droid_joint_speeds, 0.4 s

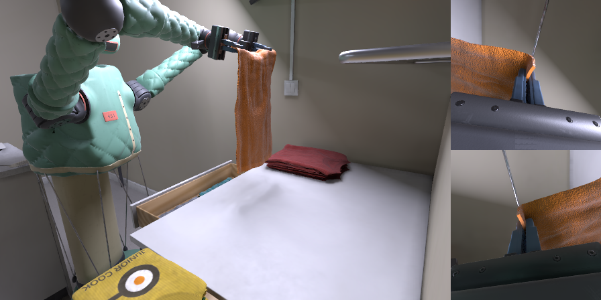R joints 117 26 -90 118 46 -113 8, 728 -13 1369, 89 -35 -30, -28 11 -95, 4. L joints 143 50 -125 120 50 -37 -12, 800 167 1370, 89 -35 -30, 27 -11 96, 3. Torso joints 650. Base. Camera 967 -913 1285, -31 91 -29, 95 31 -4

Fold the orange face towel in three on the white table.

[0.15, 0.19, -0.23, -0.10, 0.20, 0.38, -0.03, 0.95, -0.06, -0.31, -0.03, -0.27, 0.27, 0.06, -0.09, 1.00, -0.001, 0.000, 0.000, 0.001]
